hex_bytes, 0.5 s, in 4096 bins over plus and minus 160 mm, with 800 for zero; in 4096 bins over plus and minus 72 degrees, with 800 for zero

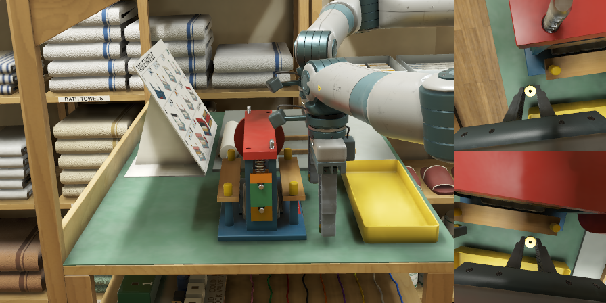R 166 452 1229, 0 100 0, 3 0 100, 27. L 160 471 1021, 1 100 0, 3 0 100, 29. Base. Camera 504, -1 31 95, 100 4 0

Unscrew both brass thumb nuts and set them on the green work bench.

80080090D800800800FFF8067F9872800800800FFF800800800
